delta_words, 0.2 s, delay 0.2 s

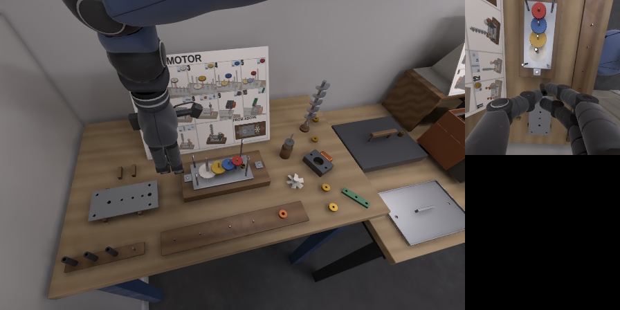R -131 433 304, 0 100 -1, 24 -1 -97, 0, tips 0 -11 176, 15 14 179, -15 5 176. Base. Camera 588, 3 80 60, 100 -4 0

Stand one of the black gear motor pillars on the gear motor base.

R right 33 away 58 tipaway 0t500506497i500490496m500500500 B500500500
